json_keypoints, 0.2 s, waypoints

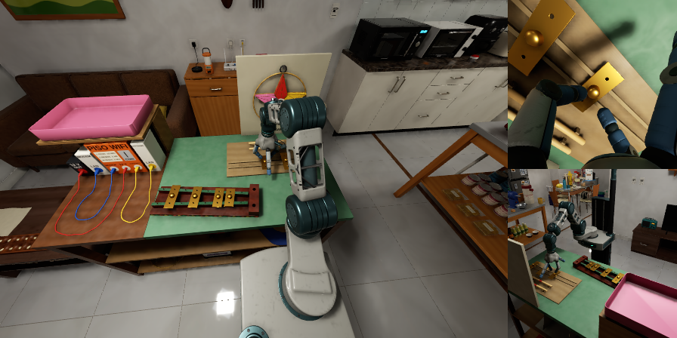R 650 44 67, 5 0 -100, -2 100 0, 28, tips 0 -23 158, 124 0 138, 0 24 157, -124 0 138. Base. Camera 17 157 726, 64 -5 -77, -8 -100 0
{"arm": {"points": [643.6, 43.5, 187.2, 650.6, 19.6, 67.4, 649.6, 67.9, 67.4], "thumb": [0.0, -23.4, 157.7], "index": [124.2, 0.0, 137.8], "middle": [0.0, 23.9, 157.2], "ring": [-123.7, 0.0, 138.4]}, "base": [0.0, 0.0, 0.000]}

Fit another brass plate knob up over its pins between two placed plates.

{"arm": {"points": [643.6, 43.6, 176.1, 650.6, 19.5, 56.3, 649.7, 68.1, 56.3], "thumb": [0.0, -24.0, 157.2], "index": [123.6, 0.0, 138.0], "middle": [0.0, 23.1, 157.2], "ring": [-124.2, 0.0, 138.3]}}
